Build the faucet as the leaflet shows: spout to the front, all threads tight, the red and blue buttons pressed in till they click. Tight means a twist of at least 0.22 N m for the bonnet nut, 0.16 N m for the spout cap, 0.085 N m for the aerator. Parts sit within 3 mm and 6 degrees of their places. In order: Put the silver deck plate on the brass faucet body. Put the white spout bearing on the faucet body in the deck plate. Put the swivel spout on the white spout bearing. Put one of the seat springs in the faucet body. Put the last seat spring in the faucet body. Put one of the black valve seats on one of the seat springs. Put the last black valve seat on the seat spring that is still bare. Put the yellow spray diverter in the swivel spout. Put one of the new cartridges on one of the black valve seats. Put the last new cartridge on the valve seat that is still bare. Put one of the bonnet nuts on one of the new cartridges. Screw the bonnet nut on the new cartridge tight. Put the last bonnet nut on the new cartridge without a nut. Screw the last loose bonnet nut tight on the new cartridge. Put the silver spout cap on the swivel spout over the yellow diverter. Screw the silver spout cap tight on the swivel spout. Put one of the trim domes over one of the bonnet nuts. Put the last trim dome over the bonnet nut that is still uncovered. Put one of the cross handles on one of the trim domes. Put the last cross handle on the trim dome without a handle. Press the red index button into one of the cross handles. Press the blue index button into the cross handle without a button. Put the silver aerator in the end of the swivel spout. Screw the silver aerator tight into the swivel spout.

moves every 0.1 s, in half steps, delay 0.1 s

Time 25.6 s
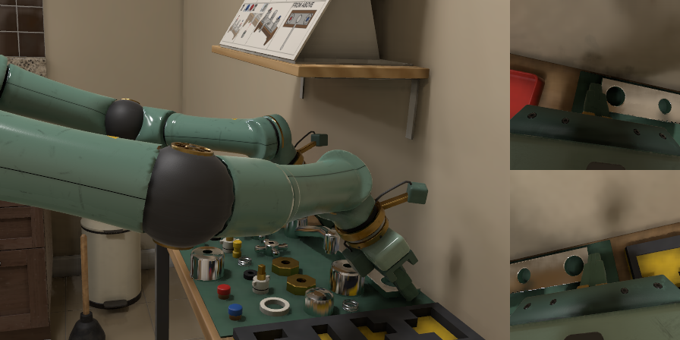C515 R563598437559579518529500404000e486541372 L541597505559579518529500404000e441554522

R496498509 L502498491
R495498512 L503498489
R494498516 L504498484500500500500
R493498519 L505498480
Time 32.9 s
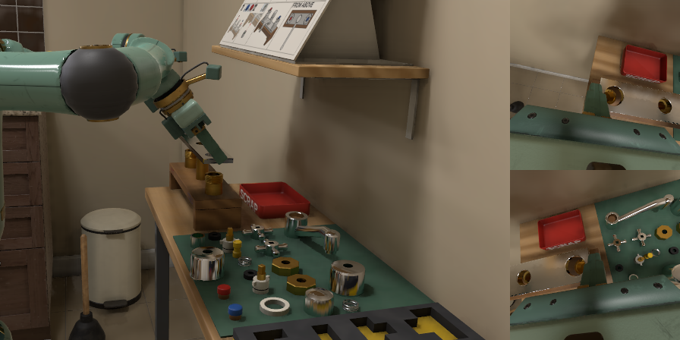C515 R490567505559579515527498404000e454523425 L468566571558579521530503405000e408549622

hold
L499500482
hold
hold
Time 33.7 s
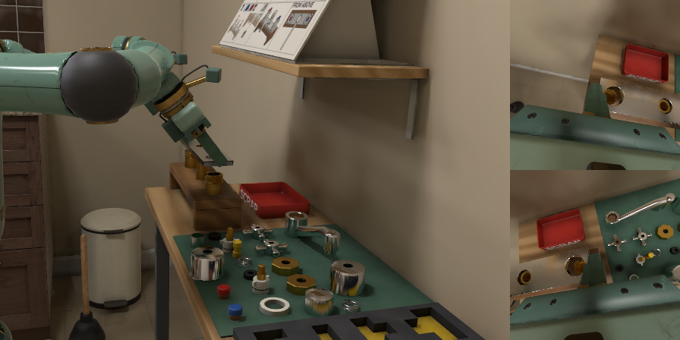C515 R490569505560579515527498404000e454524425 L469568571558579521530503405000e408550622

R492520515 L499522482
R492514515 L499514482
R492508515 L499508482
R492504515 L499506482
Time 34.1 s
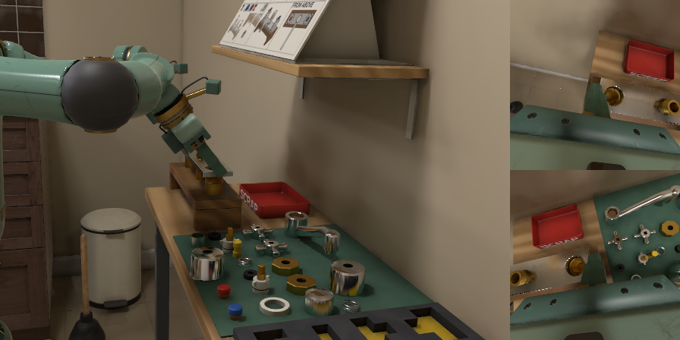C515 R490574505560579515527498404000e454527425 L469573571558579521530503405000e407554621

R492502515 L497504482
R492500517 L497502482
hold
hold
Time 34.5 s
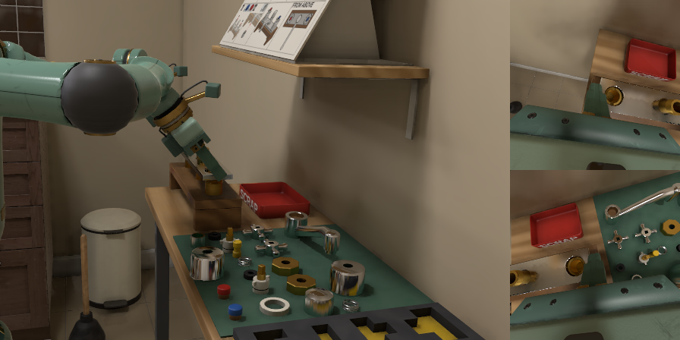C515 R490575505560579515527498404000e454528425 L469574571558579521530503405000e406555621

hold
R492502515 L499504482
R492512515 L499514482
R494520516 L499522482
R494524516 L499526482
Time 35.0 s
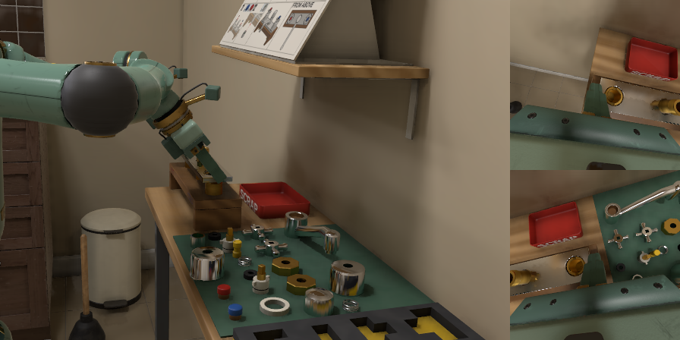C515 R490576505560579515527498404000e454529425 L469575571558579521530503405000e406556621

R492524515 L499524482
R492518515 L499520482
R492512515 L499514482
R492506517 L499508482
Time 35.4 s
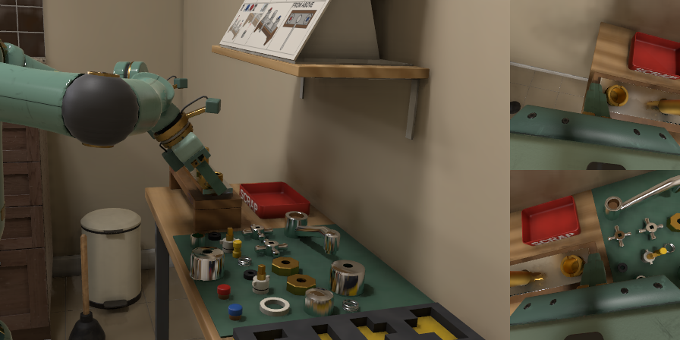C515 R490582505560579515527498404000e454532425 L469581571558579521530503405000e404560621

R492502517 L499504482
hold
hold
R495498506 L495502491
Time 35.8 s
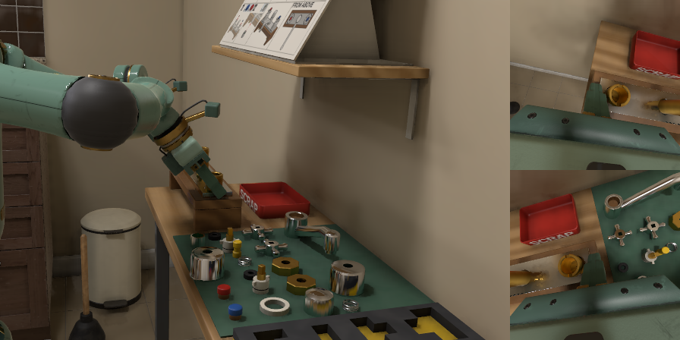C515 R490583505560579515527498404000e454533425 L469582571559578521530503405000e403560621

R499496496 L492502502
R500482492 L490494517
R502470487 L487484533498502499540
R507474473 L481478543500500500540
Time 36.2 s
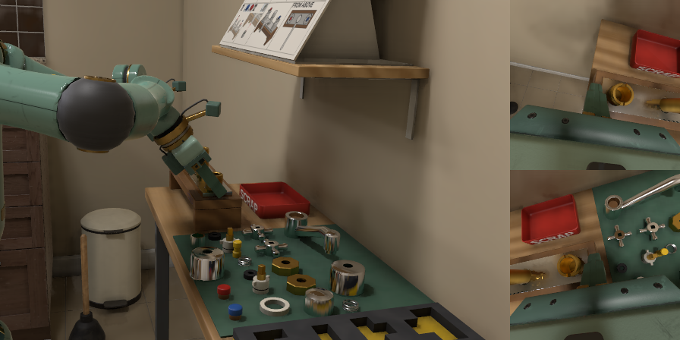C515 R490583504559579517529499404000e453532423 L468582572559579518529501404000e401560623

R513486459 L477476548499500502540
R521500436 L468480553496500507540
R526508417501500502500 L457484558495500512540
R529508408499500502500 L451486560496500516540
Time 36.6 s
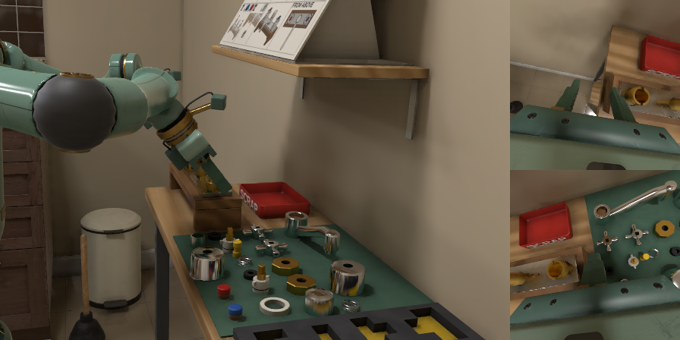C515 R493579495559579518529500404000e448531414 L462578583557580517528500404067e394556632

R531506406499500502500 L447490561496500516530
R531502406 L447492561496500516500
R530500404501500502540 L447490561496500516500
R532498403499498502540 L447490561496500516500e435478534
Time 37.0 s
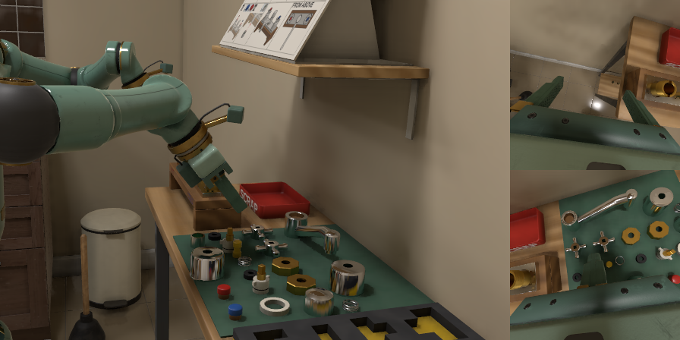C515 R500580474558580518529500404000e436532401 L451575597548587514528500404110e381550643

R533496405499498502533 L447492561496500516500
R531494406 L450492563494500516500
R530496404 L452492558496498514500
R530502404499500502500 L461492545497498511500
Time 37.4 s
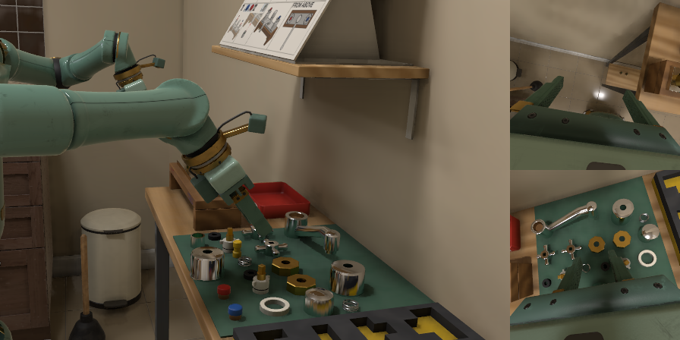C515 R508580453556581518530500405048e425531393 L440573610538592510528499404110e366545650

R528510409 L474494531498500509500
R520522425 L488498516
R511534445
R505534467
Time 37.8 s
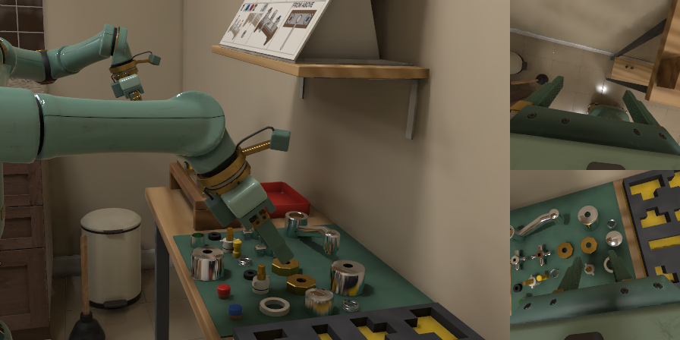C515 R514583433555582518530500405048e420530390 L434572617533594509528499404110e358541652

R499528484
R498514494
R498506499
hold
